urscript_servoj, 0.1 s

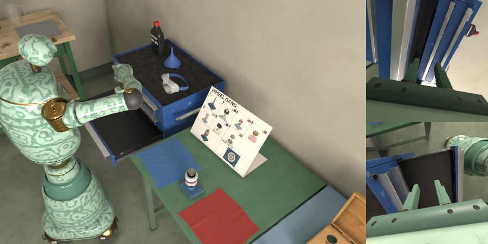R joints 110 31 -103 110 127 -96 16, 432 -105 1017, 1 0 -100, -100 0 -1, 36. L joints -53 0 3 113 -21 34 -82, 226 243 802, 99 -7 -15, 16 7 98, 36. Torso joints 333. Base. Camera -49 -1297 2050, 42 60 -68, 82 -58 0
servoj([1.9275, 0.5342, -1.8062, 1.9231, 2.2200, -1.6687, 0.2853]) # right
rq_move(173) # right
servoj([-0.9211, 0.0063, 0.0502, 1.9651, -0.3579, 0.5911, -1.4270]) # left
rq_move(172) # left
set_torso([0.333])
set_base([0.000, 0.000, 0.0000])

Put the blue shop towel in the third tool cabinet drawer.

servoj([1.9268, 0.5371, -1.8043, 1.9259, 2.2159, -1.6661, 0.2841]) # right
servoj([-0.8762, 0.2494, -0.0600, 2.1722, -0.1927, 0.1490, -1.0692]) # left
set_base([0.000, 0.000, 0.0004])
